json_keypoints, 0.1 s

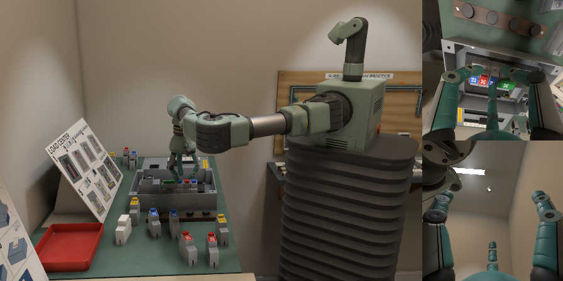R 204 -202 345, -1 15 99, 90 -43 8, 142, tips 0 -82 147, 71 41 147, -71 41 147. L 473 363 124, 0 0 -100, 17 99 0, 39, tips 0 27 146, 24 -14 146, -24 -14 147. Base. Camera -260 1302 604, 53 -80 -29, -84 -55 1
{"right": {"points": [205.3, -220.5, 226.8, 131.4, -167.0, 339.2, 277.1, -237.0, 351.4], "thumb": [0.0, -81.9, 146.6], "index": [70.8, 40.9, 146.7], "middle": [-70.8, 40.9, 146.7]}, "left": {"points": [473.0, 363.4, 244.1, 478.4, 391.9, 124.0, 468.5, 333.8, 124.3], "thumb": [0.0, 27.1, 146.3], "index": [23.8, -13.6, 146.2], "middle": [-24.1, -14.0, 146.5]}, "base": [0.0, 0.0, 0.000]}

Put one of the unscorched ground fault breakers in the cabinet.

{"right": {"points": [205.9, -220.5, 226.5, 132.0, -167.1, 339.0, 277.7, -237.0, 351.2], "thumb": [0.0, -81.8, 146.7], "index": [70.7, 40.8, 146.8], "middle": [-70.7, 40.8, 146.8]}, "left": {"points": [491.7, 401.5, 244.2, 512.8, 422.7, 124.3, 471.9, 380.2, 124.1], "thumb": [0.0, 26.3, 146.3], "index": [23.9, -13.6, 146.2], "middle": [-24.5, -14.2, 146.7]}, "base": [-0.2, 0.0, 0.000]}
